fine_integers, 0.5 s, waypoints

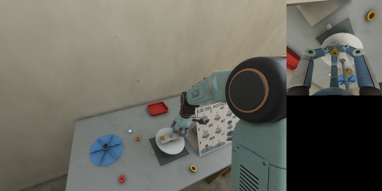R 433 -65 137, 1 0 -100, -69 73 -1, 19, tips 0 -16 146, 16 9 146, -15 9 146. Base. Camera 58 200 721, 79 -9 -61, -12 -99 0
43274,-6482,13724,-11616,29120,-78,1876,0,-1609,14587,1594,891,14551,-1536,897,14604,0,0,0

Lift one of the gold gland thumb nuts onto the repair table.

43257,-6477,14263,-11614,29120,-79,407,0,-239,13932,-79,-20,13606,195,-159,13574,-2,1,0
